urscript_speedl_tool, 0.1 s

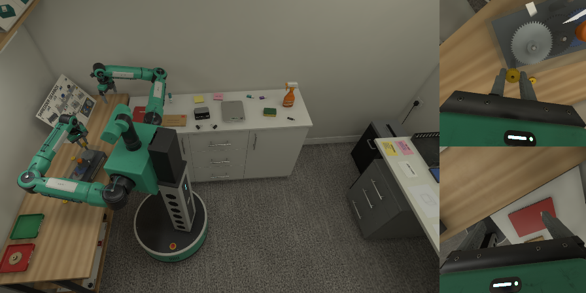R -751 1192 1362, -1 100 0, 28 0 96, 110. L -851 1267 1005, 0 100 0, -62 0 -78, 26. Base. Camera 1406, 0 79 61, 100 0 0

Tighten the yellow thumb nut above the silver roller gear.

speedl(in_tool([0.000, 0.000, 0.000, 0.00, 0.00, 0.00]), a=5) # right
rq_move(0) # right
speedl(in_tool([0.000, 0.000, 0.000, -0.03, -0.02, 0.93]), a=5) # left
rq_move(255) # left
set_base([0.000, 0.000, 0.00])
